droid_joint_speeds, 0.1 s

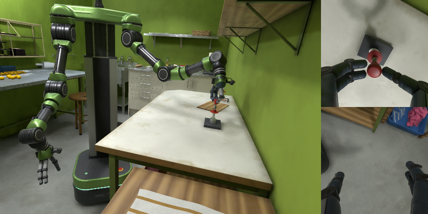R joints 10 24 45 13 -95 -6, 563 -246 585, 29 20 -94, 95 -21 24, 126, tips 0 -75 146, 12 74 147, -12 74 147. L joints 40 51 65 30 -90 134, 641 614 985, -1 0 -100, 97 -23 -1, 27, tips 0 22 129, 12 -22 131, -12 -22 131. Torso joints 557. Base. Camera 1463 39 1236, -91 28 -30, 28 96 7

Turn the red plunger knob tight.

[0.00, 0.00, 0.01, 0.00, 0.00, 0.00, 0.00, 0.000, 0.000, 0.000, 0.000, 0.000, 0.000, 0.000, 0.000, 0.000, -0.14, -0.10, 0.19, -0.90, 0.27, 1.25, 0.83, 0.000, 0.000, 0.000, 0.000, 0.011, -0.005, 0.000, 0.000, 0.000, 0.000, 0.000, 0.000, 0.00]
